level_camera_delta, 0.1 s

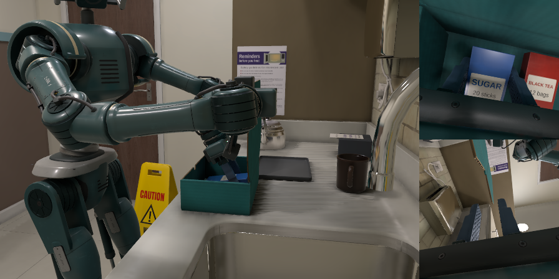R 83 65 746, 22 -1 97, -97 2 22, 28. L 73 306 950, 45 89 -10, -22 0 -98, 57. Base. Camera 336, 0 20 98, 100 0 0

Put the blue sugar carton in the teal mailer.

R500500500 L499509500500500499514 B500500500
